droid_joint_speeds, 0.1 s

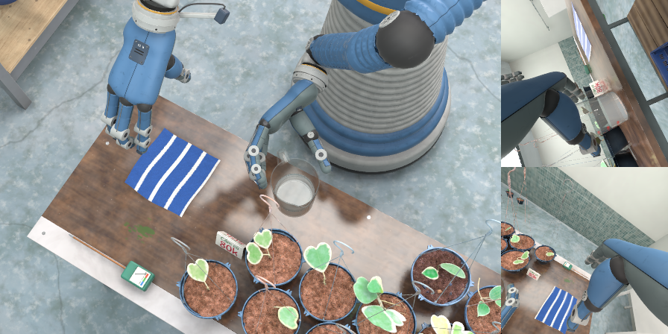R joints 145 -3 0 104 5 -4 -3, 757 -242 1103, 0 0 -100, 100 0 0, 154, tips 26 -17 196, 37 167 199, 7 168 200, -22 168 194. L joints 85 -15 31 95 21 102 -110, 649 24 820, 71 68 -22, -69 72 1, 139, tips 27 5 199, 37 -158 200, 7 -160 199, -22 -161 194. Torso joints 333. Camera 1151 286 2351, -28 -22 -93, -51 86 -5

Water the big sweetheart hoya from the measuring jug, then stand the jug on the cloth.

[-0.01, 0.00, 0.00, 0.00, 0.00, 0.01, 0.00, 0.00, 0.000, 0.000, 0.000, 0.000, 0.000, 0.000, 0.000, 0.000, 0.000, 0.000, 0.000, 0.000, -0.20, 0.13, 0.00, -0.24, -0.23, -0.12, -0.09, 0.10, 0.000, -0.048, -0.001, 0.000, 0.046, 0.000, 0.000, 0.045, 0.000, 0.001, 0.048, 0.000, 0.006]
